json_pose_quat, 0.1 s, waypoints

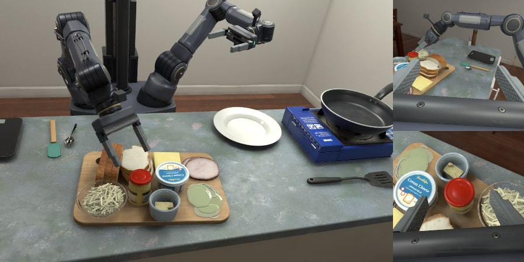R 734 -45 153, 59 39 -71, 56 -83 0, 89. L 352 310 325, 40 -91 -7, -91 -40 4, 110. Camera 1464 -140 744, -78 28 -56, 26 96 13
{"right": {"position": [0.734, -0.045, 0.153], "rotation": [0.112, -0.884, -0.269, -0.365], "gripper": 0.089}, "left": {"position": [0.352, 0.310, 0.325], "rotation": [0.386, 0.620, -0.387, 0.563], "gripper": 0.110}}

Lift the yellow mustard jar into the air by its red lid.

{"right": {"position": [0.749, -0.034, 0.131], "gripper": 0.083}, "left": {"rotation": [0.385, 0.620, -0.388, 0.563]}}
